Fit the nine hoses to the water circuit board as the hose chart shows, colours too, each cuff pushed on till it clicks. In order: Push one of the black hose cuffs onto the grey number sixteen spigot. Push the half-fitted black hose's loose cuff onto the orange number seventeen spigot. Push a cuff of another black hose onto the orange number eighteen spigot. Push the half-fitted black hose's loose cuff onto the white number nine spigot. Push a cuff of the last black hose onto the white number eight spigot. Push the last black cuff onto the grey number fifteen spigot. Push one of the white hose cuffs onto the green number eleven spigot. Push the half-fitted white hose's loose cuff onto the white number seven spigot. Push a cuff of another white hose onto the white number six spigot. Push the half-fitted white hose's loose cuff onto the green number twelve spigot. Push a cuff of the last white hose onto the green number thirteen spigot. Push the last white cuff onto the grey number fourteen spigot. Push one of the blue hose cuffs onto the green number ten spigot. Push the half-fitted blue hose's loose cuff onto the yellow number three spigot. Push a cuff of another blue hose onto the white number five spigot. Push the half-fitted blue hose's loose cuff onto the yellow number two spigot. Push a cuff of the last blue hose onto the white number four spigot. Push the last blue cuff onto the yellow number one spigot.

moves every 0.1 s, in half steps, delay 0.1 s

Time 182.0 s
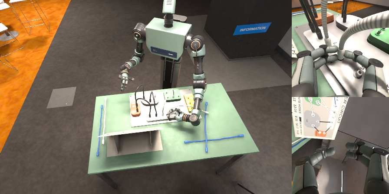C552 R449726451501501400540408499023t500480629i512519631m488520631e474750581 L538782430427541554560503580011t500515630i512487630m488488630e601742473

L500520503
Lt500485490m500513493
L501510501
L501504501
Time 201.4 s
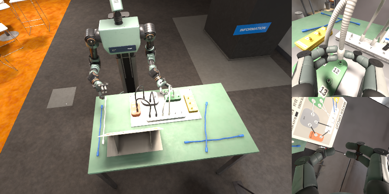C552 R416726436554501416534408521023t500480629i512519631m488520631e367751558 L541769471555539426420500440010t500515629i512487630m488488631e502746594

hold
hold
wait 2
L501500501
hold
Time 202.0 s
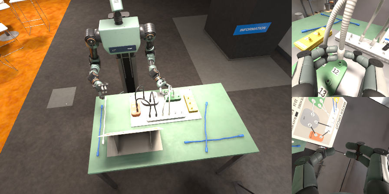C552 R416726436554501416534408521023t500480629i512519631m488520631e367751558 L541770471555539426420500440010t500515629i512487630m488488631e501746594

hold
hold
L500510503499500501500
L499522501
L497526503
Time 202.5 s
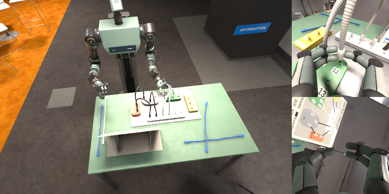C552 R415726436554501416534408521023t500480629i512519631m488520631e367751558 L541771471555539426420500440010t500515629i512487630m488488631e501746594

L499522501497500500500
L500518503
L500516503500500500500
L500512503
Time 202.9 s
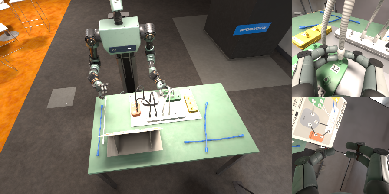C552 R415726436554501416534408521023t500480629i512519631m488520631e367751558 L541776472555538425420499440010t500515629i512487630m488488631e501746594

L500512500
L500514500
L499514501
L500520503
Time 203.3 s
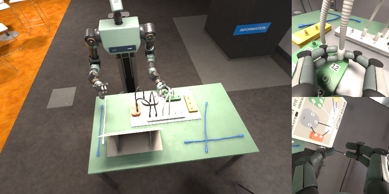C552 R415726436554501416534408521023t500480629i512519631m488520631e367751558 L541778471555538425420499440010t500515629i512487630m488487630e501746594

L501524501
L501526501
L500528503
L500526503
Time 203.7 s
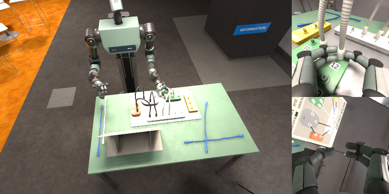C552 R415726436554501416534408521023t500480629i512519631m488520631e367750558 L541781471555537425420499441010t500515629i512488630m488487630e501747593

Lt500486491i500512494m500513494
L502512504
L502506504
L501500501
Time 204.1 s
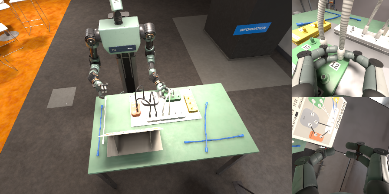C552 R415726436554501416534408521023t500480629i512519631m488520631e367751558 L541781471555537425420499441010t500515629i512488630m488487630e501747593

L501496501
hold
L501496501
hold
hold
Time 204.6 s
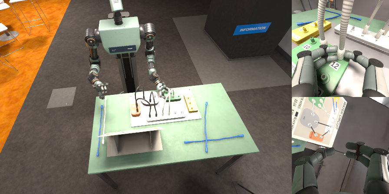C552 R415726436554501416534408521023t500480629i512519631m488520631e367751558 L541781472555538426420499440010t500515629i512488630m488487630e500747593

Lt500492495i500506497m500507496
Lt500499500i500501500m500501500
Lt500502500i500499500m500498500
Lt500503500i500497500m500497500
Lt500504500i500496500m500495500
Lt500504500i500495500m500494500
hold
Lt500501500
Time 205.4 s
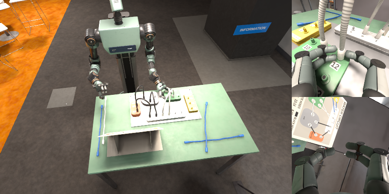C552 R416726436554501416534408521023t500480629i512519631m488520631e367751558 L541781471555538426420499440019t500520630i512483630m488483631e501747593

hold
Li500499500
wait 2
L496496507
L489492517
L480486531
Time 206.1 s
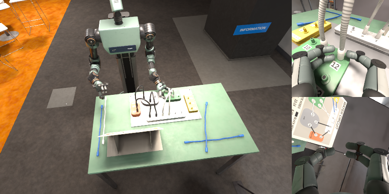C552 R416726436554501416534408521023t500480629i512519631m488520631e367751558 L541781472555538426420499440023t500521630i512481631m488480631e500746594

L472480542
L478476553500494506500
L494472563502486515500
L505476562505480524500
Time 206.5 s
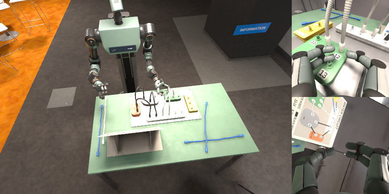C552 R415726436554501416534408521023t500480629i512519631m488520631e367751558 L536777480555539426421498439023t500521630i512481631m488480631e493743601

L507484558508480529500
L495500550513484531500
L482512543517488532500
L472522537518492530500
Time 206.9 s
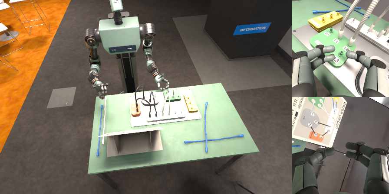C552 R416726436554501416534408521023t500480629i512519631m488520631e367751558 L537775491555554436430488429023t500521630i512480631m488480631e494739607

L467526527518498525500
L468526520516500521500
L474522514512502517500
L482516508509502511500
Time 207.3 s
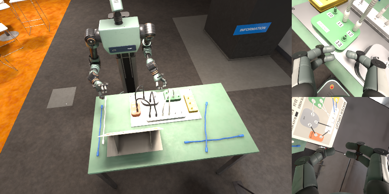C552 R415726436554501416534408521023t500480629i512519631m488520631e367751558 L530780498546570446435485425023t500521630i512480631m488480631e492738608

hold
hold
hold
hold
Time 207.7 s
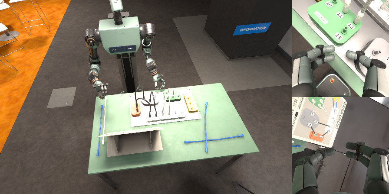C552 R415726436554501416534408521023t500480629i512519631m488520631e367751558 L528783499542575448435485425023t500521630i512480631m488480631e491738608

L499498501
R501496501 L499494501
R500486500e500488500 L500486503e503486503
R499470501e500472500 L501472501e506472503
R500456503e497458500 L500458500e503458500
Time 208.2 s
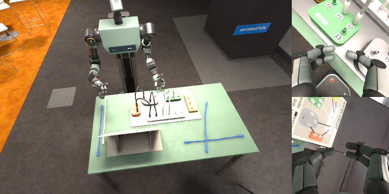C552 R415724436554501416534408521023t500480629i512519631m488520631e367750558 L528781499542574448435484425023t500521630i512480631m488480631e491737608

R500448503e499456499 L500448500e500456500
R500444500e498456496 L499444501e500456500
R500450500e500456497 L499450501e501456501
R501456501e500456500 L500458503e501456501
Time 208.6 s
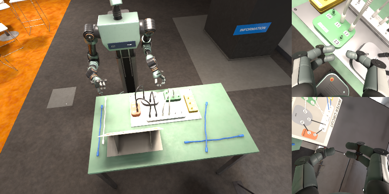C552 R415714436554501416534408521023t500480629i512519631m488520631e367741558 L528770499542574448435484426023t500521630i512480631m488480631e491729608

R500456503e500456503 L501456501e501456501
R500456503e500456500 L501456501e501456501
R499454501e499456499 L500454500e500456500
R500456500e500456500 L499456501e500456500
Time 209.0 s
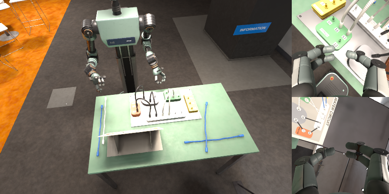C552 R416705436554501416534408521023t500480629i512519631m488520631e367732558 L528761499542574448435484425023t500521630i512480631m488480631e491720608

R500452500e500456500 L499454501e500456500
R501454501e500456500 L500456500e501456501
R500456503e500456500 L500456500e503456500
R500464503e502456504 L501464501e503456500
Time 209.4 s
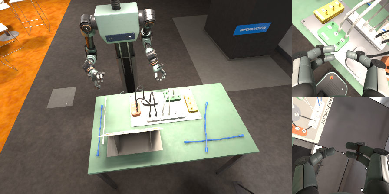C552 R415696436554501416534408521023t500480629i512519631m488520631e367723558 L528752499542575448435484425023t500521630i512480631m488480631e491711608

R500476503e503464506 L500476503e501464501
hold
R500498500
hold
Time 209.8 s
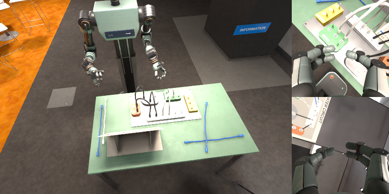C552 R415692436554501416534408521023t500480629i512519631m488520631e367716559 L528748499542575448435484425023t500521630i512480631m488480631e492704608

hold
L500498500
B500499498
B499494491
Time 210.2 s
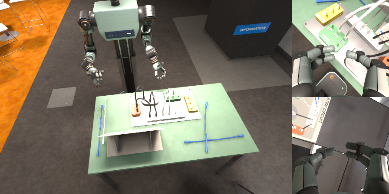C552 R415692436554501416534408521023t500480629i512519631m488520631e367716558 L528748499542575448435484425023t500521630i512480631m488480631e491704608

B498485478
B497474463
B495465449
B493458438
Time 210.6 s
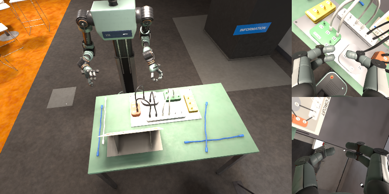C552 R400692438548501412536408518023t500480629i512519631m488520631e361716563 L516749492537575445430484431023t500521630i512480631m488480631e488704605

B492452429
B491449425
B491447421
B491448422
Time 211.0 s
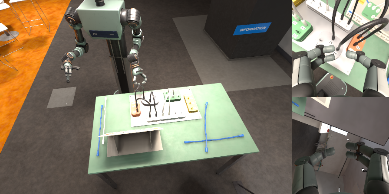C552 R352692451529501404538408511023t500480629i512519631m488520631e341716580 L477748481526575439417485446023t500521630i512480631m488480631e474704597

B491450425
B492455433
B494462443
B495468453
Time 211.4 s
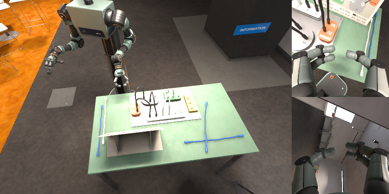C552 R308692473509501400539408503023t500480629i512519631m488520631e324716602 L437748477513574435408485464023t500521630i512480631m488480631e458704591

B497479468
B498489482
hold
hold
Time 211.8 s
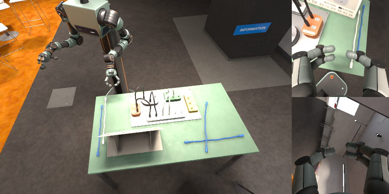C552 R293692485501501400540408500023t500480629i512519631m488520631e319717614 L422748478508574434405485472023t500521630i512480631m488480631e450704589

hold
hold
R496500504
hold
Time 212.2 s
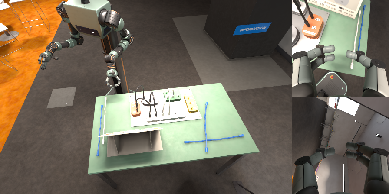C552 R294692484501501400540408499023t500480629i512519631m488520631e318716614 L423748477508575434405484472023t500521630i512480631m488480631e450704589

hold
hold
L501502499t500501500i500499500m500499500
L493512499507500501500t500502500i500498500m500498500
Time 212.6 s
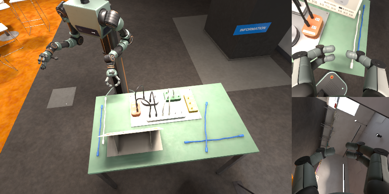C552 R294692485501501400540408500023t500480629i512519631m488520631e318716614 L423748478508574434405484471023t500521630i512480631m488480631e450704589

L484522499517502502500
L477534498524502503500
L473542497527502503500
L469546496533502503500
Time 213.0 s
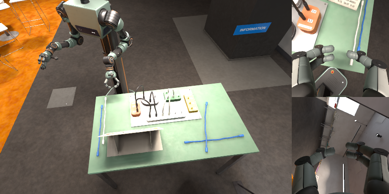C552 R294692485501501400540408500023t500480629i512519631m488520631e318716614 L419754478506582443405487471027t500523629i512479631m488479631e449707585

L467546497535504503500
L466546499535504503500
L466546499535504503500
L466544499538504503500
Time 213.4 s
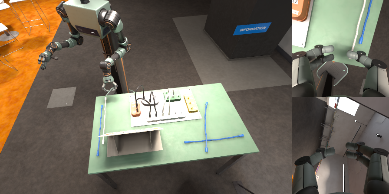C552 R294692484501501400540408499023t500480629i512519631m488520631e318716614 L412764477504593464405492470027t500523630i512479631m488479631e444714572

L467542500538504503500
L469538501535504503500
L467538500537504504500
L469534501537504504500
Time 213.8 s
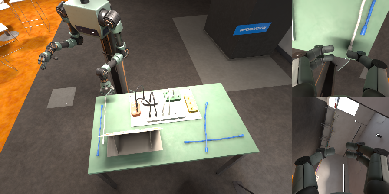C552 R294692484501501400540408499023t500480629i512519631m488520631e318716614 L405773478502599490404499472027t500523630i512479631m488479631e439718557

L470532503535504503500
L470530503535504503500
L470528503535504503500
L475526504533504503500
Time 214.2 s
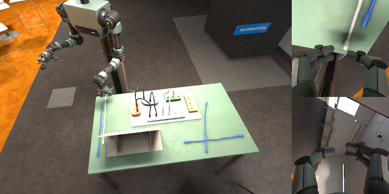C552 R294692484501501400540408499023t500480629i512519631m488520631e318716614 L399780478500599515403504475027t500523630i512479631m488479631e434719543

L479522505528504505500
L485516505521502503500
L489508503516500501500
L493504505510500501500
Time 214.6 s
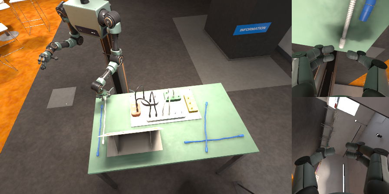C552 R294692484501501400540408499023t500480629i512519631m488520631e318716614 L394785480499594534403507478027t500523630i512479631m488479631e429717532

L497500503
hold
hold
L501512501501506499500
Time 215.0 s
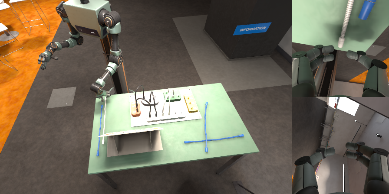C552 R294692484501501400540408500023t500480629i512519631m488520631e318716614 L394785480499593537403507478027t500523630i512479631m488479631e428717529

L502526504504512496500
L500536506507514495500
L500538506507514495500
L502534504
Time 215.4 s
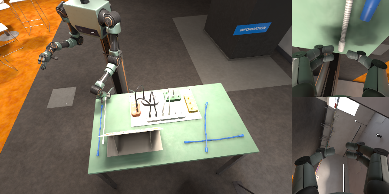C552 R294692484501501400540408499023t500480629i512519631m488520631e318716614 L394790480504592540402510486027t500523630i512479631m488479631e425716527

L502526504501504499500
L503518506
L502512504
hold
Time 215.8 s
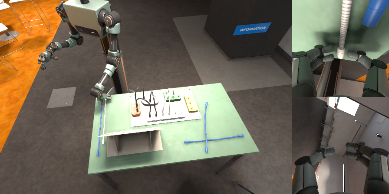C552 R294692484501501400540408499023t500480629i512519631m488520631e318716614 L394796481506591541401512489027t500523630i512479631m488479631e423715524

hold
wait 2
Lt500494500i500505500m500505500
hold
Lm500505500
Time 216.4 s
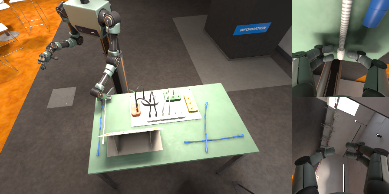C552 R294692484501501400540408499023t500480629i512519631m488520631e318716614 L394796481506591541401511489025t500522629i512479630m488479631e423715524

Lt500497500i500504501m500505500
Lt500498500i500504501m500505500
Lt500498500i500504501m500505500
Lt500497500i500505500m500505500
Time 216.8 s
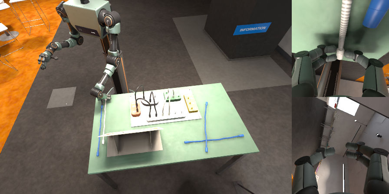C552 R294692484501501400540408500023t500480629i512519631m488520631e318716614 L394796481506591541401512489014t500516630i512484630m488486631e423715524

Lt500499499i500502500m500502499
Lt500493495i500506497m500506496
Lt500487491i500510494m500511493
L499496501t500486491i500511494m500512493
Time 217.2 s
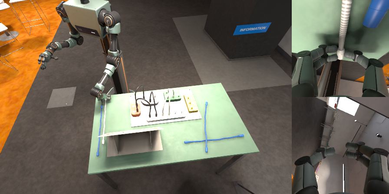C552 R294692484501501400540408499023t500480629i512519631m488520631e318716614 L394796481506591541401512489012t500516629i512486630m488487631e423715524

L500488500
L500474497t500488493i500509496m500511494
L501458496t500489494i500507497m500510495
L501450496
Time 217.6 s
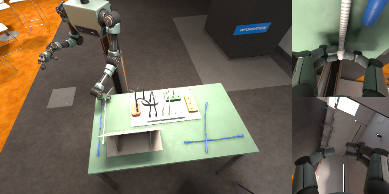C552 R294692484501501400540408499023t500480629i512519631m488520631e318716614 L394794481506591541401511489011t500515629i512487629m488487631e423715525

L501454496
L500468497
L501484499
L500494500
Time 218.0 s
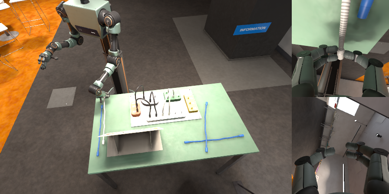C552 R294692484501501400540408500023t500480629i512519631m488520631e318716614 L394785480506591541401511489011t500515629i512487630m488487631e424716526

hold
hold
L513494507498500509500
L526488510496502519500
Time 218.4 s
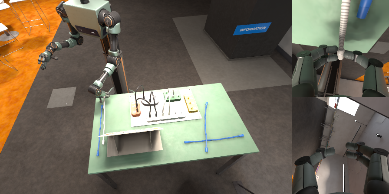C552 R294692484501501400540408499023t500480629i512519631m488520631e318716614 L394785479506591541401511489011t500515629i512487630m488487631e424716526

L540482515495504526500t500489493i500508496m500511494
L549478518495506528500
L558472523494510533500
L563466526496514534500
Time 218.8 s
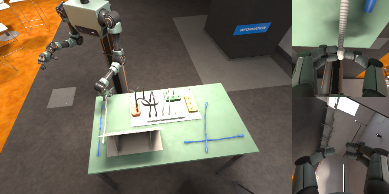C552 R294692484501501400540408500023t500480629i512519631m488520631e318716614 L400782482493592538400496491011t500515629i512487630m488487631e437717531

L571460530497522533500
L575458531495528528500t500487492i500509496m500512493
L576456532495532520500t500486491i500510495m500514492
L576454535496536513500t500485490i500511494
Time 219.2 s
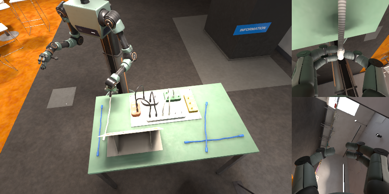C552 R294692484501501400540408500023t500480629i512519631m488520631e318716614 L414774487478590537404474506010t500515629i512487630m488487631e462713536

L569456534496538507500
L564458531496540504500
L555462526496540502500t500487491i500509495m500513492
L548466522497540503500t500490494i500507497m500511494
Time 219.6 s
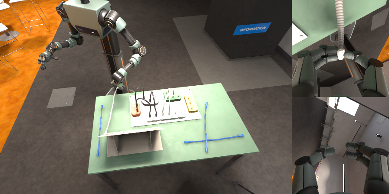C552 R294692484501501400540408500023t500480629i512519631m488520631e318716614 L429765494482590539411468532010t500515629i512487630m488487631e482702537

L540470521497540503500
L535474518499538504500
L532476516499538504500
L529476513500540506500
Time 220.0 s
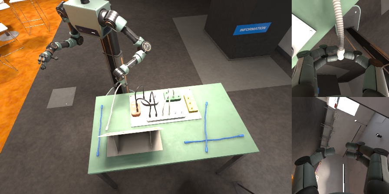C552 R294692484501501400540408500023t500480629i512519631m488520631e318716614 L438759498492591541424467557010t500515629i512487630m488488631e491694535

L526478513502540507500
L525478512503540508500
L525480512503538508500
L522480512503538508500
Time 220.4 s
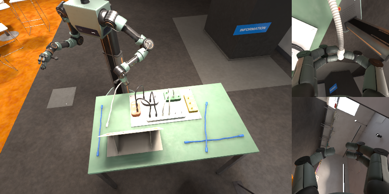C552 R294692484501501400540408499023t500480629i512519631m488520631e318716614 L443755500499590543445464575010t500515629i512487630m488488631e496687532

L520482511505538507500
L520482511506538505500
L519482509507540507500
L517482511506540508500
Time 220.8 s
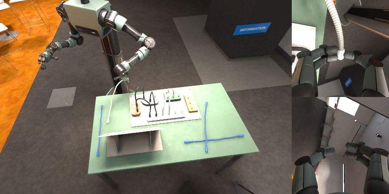C552 R294692484501501400540408499023t500480629i512519631m488520631e318716614 L448752501507589545469459586010t500515629i512487630m488488631e499683530

L516482509505540507500
L516482509504538504500
L513482509506534503500
L512484508504530504500
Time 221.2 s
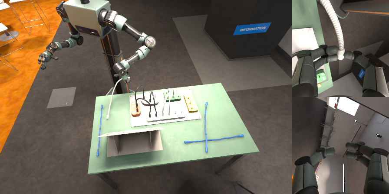C552 R294692484501501400540408499023t500480629i512519631m488520631e318716614 L452748503515588545496455589010t500515629i512487630m488488631e500681529

L509488508504524504500
L507492507503520503500
hold
L501496501
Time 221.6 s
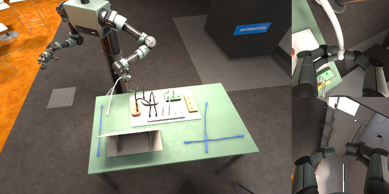C552 R294692484501501400540408499023t500480629i512519631m488520631e318716614 L454746504521587545513452587010t500515629i512487630m488488631e500681529

hold
hold
hold
hold
L499498504
